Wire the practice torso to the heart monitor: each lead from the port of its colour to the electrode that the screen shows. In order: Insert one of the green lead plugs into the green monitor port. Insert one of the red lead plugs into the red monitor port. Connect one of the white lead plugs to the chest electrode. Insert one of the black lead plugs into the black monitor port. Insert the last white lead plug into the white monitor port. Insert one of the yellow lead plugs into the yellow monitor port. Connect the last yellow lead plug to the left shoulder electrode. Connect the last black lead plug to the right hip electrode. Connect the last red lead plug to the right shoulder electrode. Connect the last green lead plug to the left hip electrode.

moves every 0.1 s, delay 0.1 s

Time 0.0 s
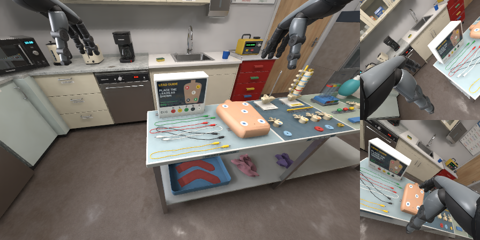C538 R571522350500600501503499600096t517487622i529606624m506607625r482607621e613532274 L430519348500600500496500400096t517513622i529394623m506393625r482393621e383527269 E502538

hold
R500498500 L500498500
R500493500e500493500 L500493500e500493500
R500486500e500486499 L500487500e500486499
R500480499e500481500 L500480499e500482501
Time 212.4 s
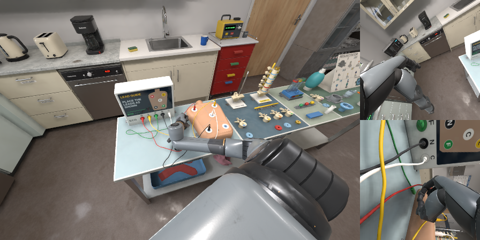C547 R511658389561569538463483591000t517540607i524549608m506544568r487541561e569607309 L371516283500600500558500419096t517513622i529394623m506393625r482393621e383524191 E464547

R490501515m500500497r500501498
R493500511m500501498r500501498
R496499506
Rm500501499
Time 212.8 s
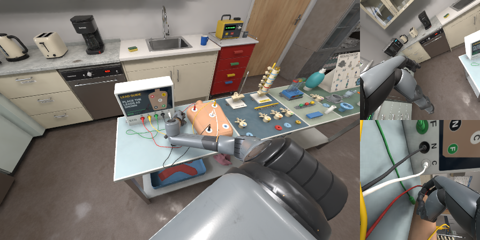C548 R507658396561570538463483591000t516541607i524549608m506544564r487542557e563607312 L371516283500600500558500419096t517513622i529394623m506393625r482393621e383524191 E464547

R500500500
hold
hold
hold
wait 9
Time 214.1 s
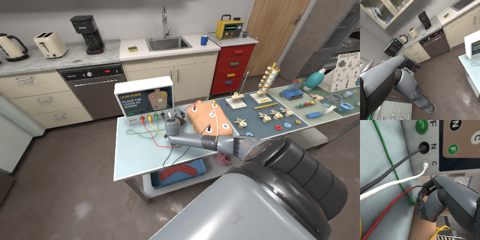C547 R507658396561570538463483591000t516541607i524549608m506545563r486542557e563607312 L371516283500600500558500419096t517513622i529394623m506393625r482393621e383524191 E464547

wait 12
Rt502504498i500497497m500499502r500500502
Rt502496500i501506499m500498507r500499505
Rt501489501i501514501m500500508r500500507
Rt500489502i501513501m500500509r500498507
Rt500492500r500499505
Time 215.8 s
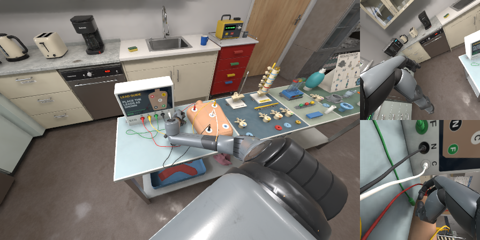C547 R507658396561570538463483591001t517534607i525558608m506544571r487542563e563607312 L371516283500600500558500419096t517513622i529394623m506393625r482393621e383524191 E464547

Rt500497500r500499503
hold
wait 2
R500502500
R500506500501500500500
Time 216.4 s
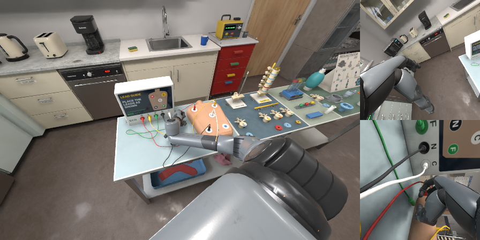C547 R507658396561570538463483591008t517529608i525563609m506544575r487540567e563607312 L371516283500600500558500419096t517513622i529394623m506393625r482393621e383524191 E464547

R499510500502499500500
R500511500502499501500
R500511499
R500509499
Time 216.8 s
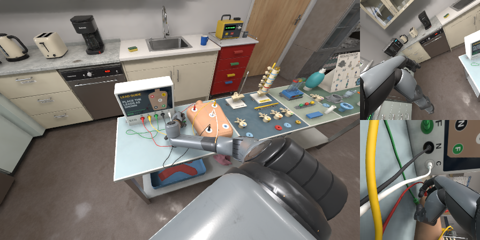C548 R507662396560569540463480591008t517529608i525563609m506544575r487540567e562608312 L371516283500600500558500419096t517513622i529394623m506393625r482393621e383524191 E464547

R500508500i500501501
R500506500
R500506500
Rt501499500
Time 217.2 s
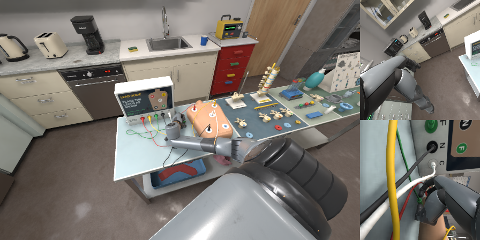C547 R507664397560569540463480591008t516529607i525564609m506544575r487540567e561609312 L371516283500600500558500419096t517513622i529394623m506393625r482393621e383524192 E464547

Rt501504500i500496500
hold
Ri500495500
Rt501502500i500495500
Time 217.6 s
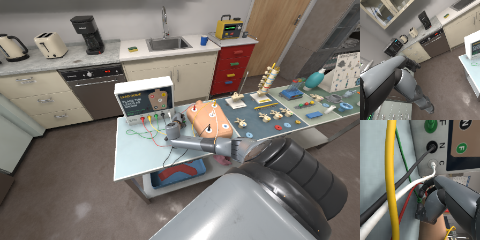C547 R506664397560569540463479590004t517532607i525562608m506544575r487540567e561609312 L371516283500600500558500419096t517513622i529394623m506393625r482393621e383524191 E464547

Rt500502500
R501506498499500499500i499495500
Rt500500501i500498500
Rt501503498i500496498m500500499r500500499
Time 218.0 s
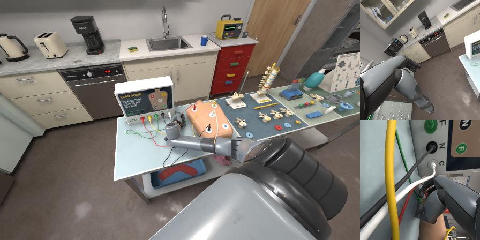C547 R506664397560569541463479590001t517534608i525559609m506544575r487540567e561609312 L371516283500600500558500419096t517513622i529394623m506393625r482393621e383524191 E464547

Rt501509496i499491496m500500497r500500497
R501505498t502513493i499487493
R501505498m500500497r500500497
Rm500500497r500500497
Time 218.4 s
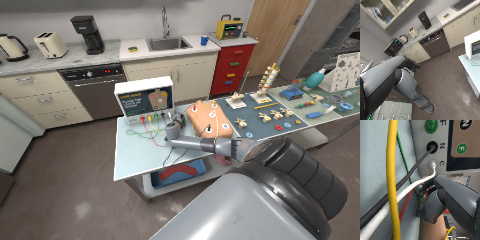C547 R506664397560569540463479591000t516536606i525559608m506544572r487540564e561609312 L371516283500600500558500419096t517513622i529394623m506393625r482393621e383524191 E464547

Rt503511495m500500497r500500497
Rm500500497r500500497
Rm500500497r500500497
R500500500500500500500t504516492i499483490m500500497
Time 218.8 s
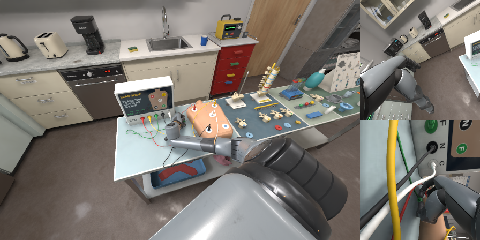C547 R506664397560569540463479591000t516536606i525559608m506544568r487540560e561609312 L371516283500600500558500419096t517513622i529394623m506393625r482393621e383524191 E464547

R501498499t504518491i498481489m500500497r500501498
R502494496499501499500t505518490i499481488m500500497r500501498
R503488491499503499500t505516492i499483490
R505483484498506499500t504512494i499486492m500501498r500501498
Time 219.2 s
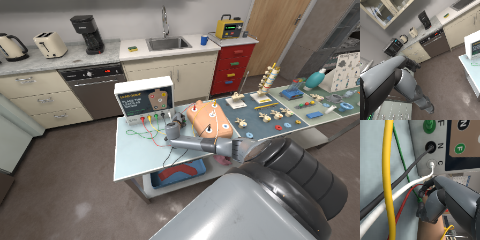C548 R507662395561569539464480591000t515536607i525558609m506544564r487541557e561609311 L371516283500600500558500419096t517513622i529394623m506393625r482393621e383524191 E464547

R508481478498510499500t504509496i499489494m500501498
R509476477498513500500t504510495i499488493m500501499r500501499
R509469480497515502500t504512494i499487492r500501500
R510462486497516504500t504515493i499485491
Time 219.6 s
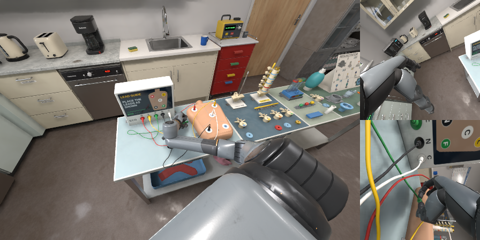C547 R510653386565570528478482596000t515536607i525558610m506545563r486542556e563610308 L371516283500600500558500419096t517513622i529394623m506393625r482393621e383524191 E464547

R513456491498516506500t505517492i499483489e500499502
R520457493498515508500t505518490i498481487e506497501
R532464494498513510500t506520488i499480485m500500501
R542472494498512511500
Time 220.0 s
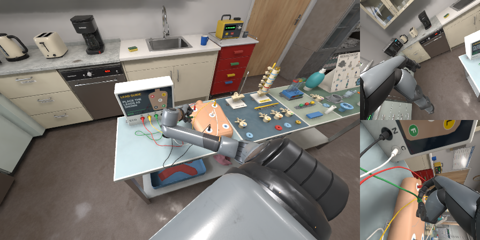C548 R517636381561578511501485599000t515536607i525558610m506545563r486543556e565610308 L371516283500600500558500419096t517513622i529394623m506393625r482393621e384524191 E464547

R548476493499511512500
R549478493499510512500
R548480494499509511500
R548484494499508512500
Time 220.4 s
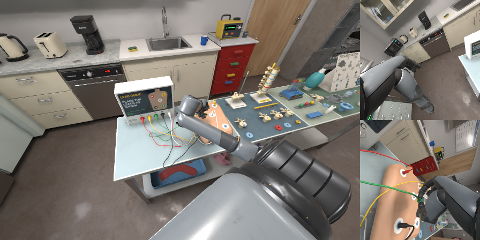C547 R537627378547588501519489598000t515536607i525558610m506545564r486543556e576609300 L371516283500600500558500419096t517513622i529394623m506393625r482393621e383524191 E464547

R549492494500506512500
R549499493501505512500e523497463
R550502493501504512500
R549504493501504512500
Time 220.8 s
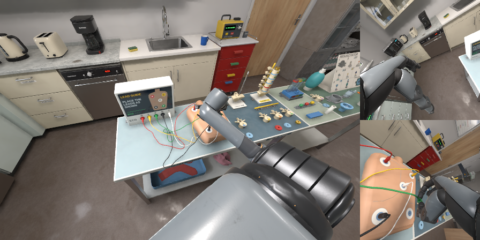C548 R557624375529596498529493596000t515536607i525558610m506545564r486543556e586608286 L371516283500600500558500419096t517513622i529394623m506393625r482393621e383524191 E464547

R549504493501504512500
R542504494502503512500
R528505496502502514500
R514506497502501516500
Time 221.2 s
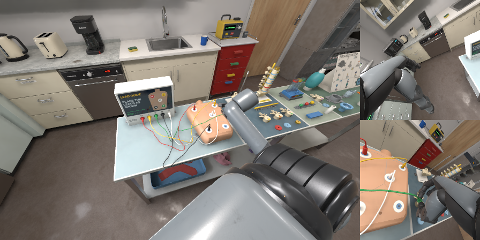C547 R575626373511599499534498594000t515536607i525558610m506545564r486543556e590608270 L371516283500600500558500419096t517513622i529394623m506393625r482393621e383524191 E464547

R503506499502500517500t506519489i499480486
R496506500503499518500t505515492i499484489m500500499
R494506501503499519500t504510495i499488493m500500498r500501499
R495506501503500519500t504509495i499489493m500500499
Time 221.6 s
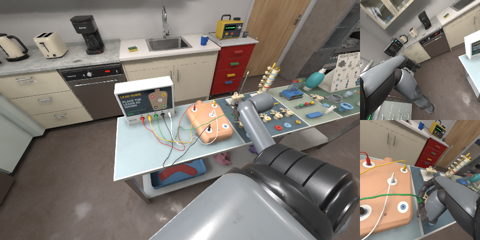C548 R575629372484599502533503594000t515536607i525558610m506545563r486543556e587611264 L371516283500600500558500419096t517513622i529394623m506393625r482393621e383524191 E464547

R495506501503500518500
R495507501502499518500m500500501r500499501
R494507501502499519500
R494507500502500519500
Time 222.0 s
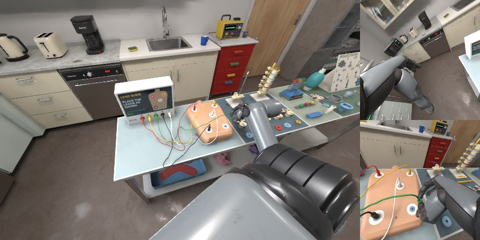C547 R572631373458590505530509595000t515536607i525558610m506545563r486543556e583614261 L371516283500600500558500419096t517513622i529394623m506393625r482393621e383524191 E464547

R495508500502500519500
R496510500502500518500
R498515500502500517500
R499516500502500513500
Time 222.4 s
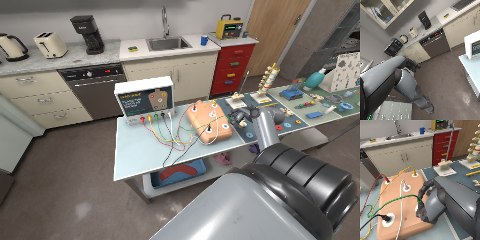C547 R569635373434575507527514595000t515536607i525558610m506545563r486543556e579616259 L371516283500600500558500419096t517513622i529394623m506393625r482393621e383524191 E464547

R500511500501500507500
R500507500
R500503500
hold
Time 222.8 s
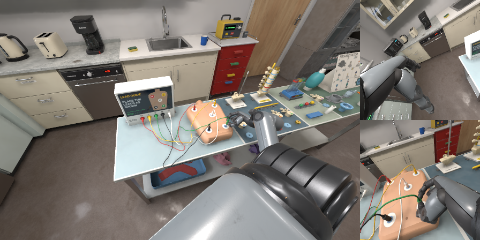C548 R569639373428568508525515596000t515536607i525558610m506545563r486543556e576618259 L371516283500600500558500419096t517513622i529394623m506393625r482393621e383524191 E464547

R500500500
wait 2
R500501500498500501500
R499503501496500502500
R499504502495500501500
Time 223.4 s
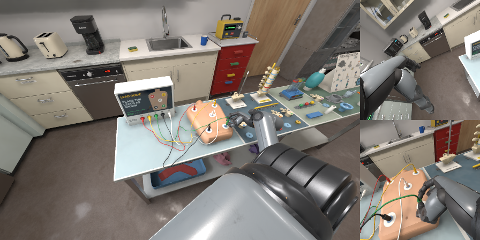C547 R569640373427568507525517595000t515536607i525558610m506545563r486543556e576618259 L371516283500600500558500419096t517513622i529394623m506393625r482393621e383524191 E464547

R499505501
R500506500499500500500
R500506499
R500505500
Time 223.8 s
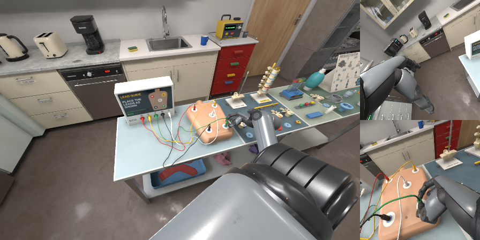C548 R569642374427568505525521595000t515536607i525558610m506545563r486543556e577617261 L371516283500600500558500419096t517513622i529394623m506393625r482393621e383524191 E464547

R500505500t504511495
Rt504513494i499487492
Rt505515493i499485491
Rt505517491i499483489
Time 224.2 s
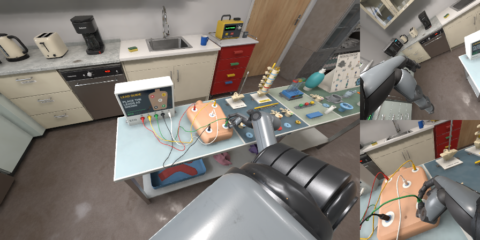C547 R569643374427568505525521595000t515536607i525558609m506545563r486543556e577618261 L371516283500600500558500419096t517513622i529394623m506393625r482393621e383524191 E464547

Rt505519490i498482488
Rt506521488i499480486
R500503499t506523486i498478483
R500506499i498477483
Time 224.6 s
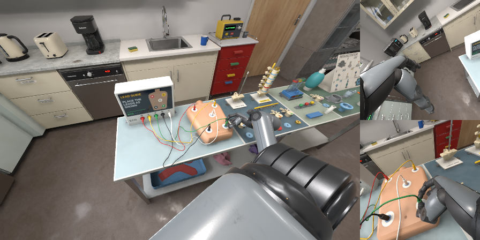C547 R569643374427568505525521595000t515536607i525558610m506545563r486543556e577618261 L371516283500600500558500419096t517513622i529394623m506393625r482393621e383524191 E464547

R500509500499500499500t507523485
R500510500499500498500
R501511500
R501512499499500498500
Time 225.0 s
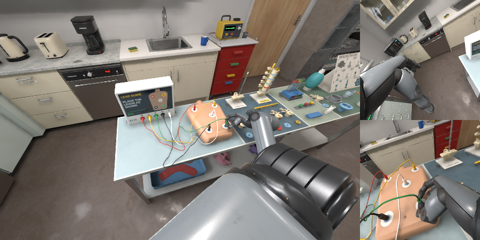C547 R569644374428569505525520595000t515536607i525558610m506545563r486543556e577618262 L371516283500600500558500419096t517513622i529394623m506393625r482393621e384524192 E464547

R500510500
R500511500
hold
R500512500
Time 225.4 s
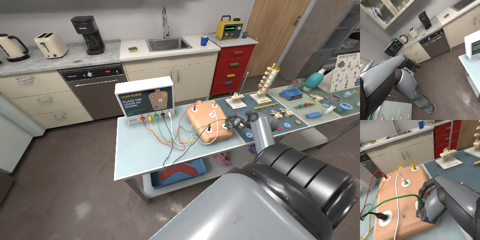C547 R569645375429570505526519595000t515536607i525558610m506545563r486543556e577618262 L371516283500600500558500419096t517513622i529394623m506393625r482393621e384524192 E464547

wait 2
R501503501499500500500
R500503500498500500500
R500500500
R500496500t505519490i499482488
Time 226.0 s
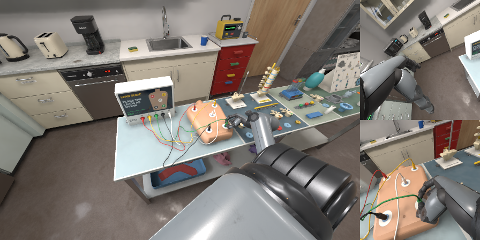C547 R569645374429570505526520595000t515535607i525557610m506545563r486543556e577618261 L371516283500600500558500419096t517513622i529394623m506393625r482393621e383524191 E464547

R500495500t502506497i500493496
R500494500t501499500i500500499
R503493500t501498500i500501500
R505490499t501497500i500502500
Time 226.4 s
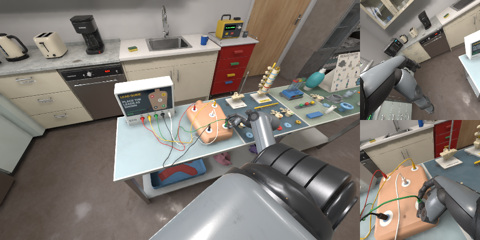C548 R568644373429570504526521594000t514536607i525558610m506545563r486543556e577617260 L371516283500600500558500419096t517513622i529394623m506393625r482393621e383524191 E464547

R507483498t500497500i500503500
R507474497t501494500i500506499m500499505r500498504
R506462494t502496500m500500506r500499505
R505454491t502499500i500501499m500500506r500500506
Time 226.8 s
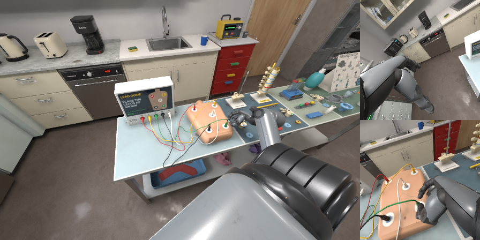C548 R571636373429570504526520594005t515531607i525561610m506545564r487542557e579616261 L371516283500600500558500419096t517513622i529394623m506393625r482393621e383524191 E464547

R506451486t501495500i500505500m500500506r500499506
R509453480t501490501i501510500m500499505
R512455475t500485501i501515501m500499504r500499503
R513457474t500484508i501516508
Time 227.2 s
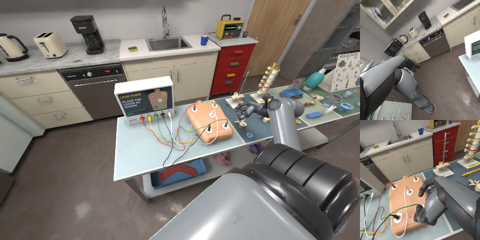C547 R574616367429571505526520594014t517525608i526568609m506544573r487540565e585612259 L371516283500600500558500419096t517513622i529394623m506393625r482393621e383524191 E464547

R510467479t500484513i501517515r500500501
R507477485t500484513i501514513
R504489493t500482507i501516506
R501496498t500484501i501514500
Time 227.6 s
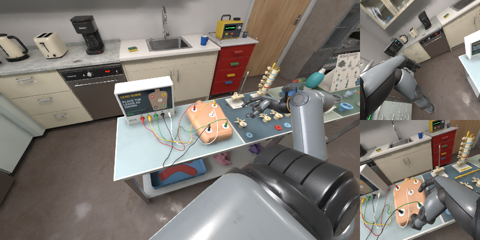C547 R578601358429571505526520594046t517504621i528591624m506544574r487540566e589609256 L371516283500600500558500419096t517513622i529394623m506393625r482393621e383524191 E464547

Ri501510499
Rt500494499
hold
hold
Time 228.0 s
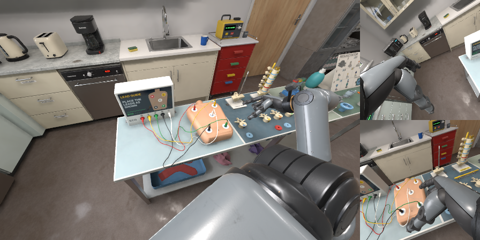C548 R578600357429570504526520594070t516488622i529605624m506544574r487540567e589608255 L371516283500600500558500419096t517513622i529394623m506393625r482393621e383524191 E464547

hold
hold
hold
hold
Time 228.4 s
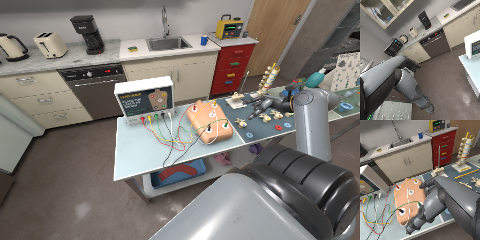C547 R578600357429570504526520594071t516487622i529605624m506544574r487540567e589608255 L371516283500600500558500419096t517513622i529394623m506393625r482393621e383524191 E464547

hold
hold
hold
hold
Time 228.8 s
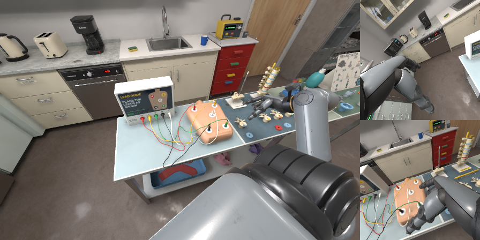C548 R578600357429570504526520594071t516487622i529605624m506544574r487540567e589608255 L371516283500600500558500419096t517513622i529394623m506393625r482393621e383524191 E464547

done
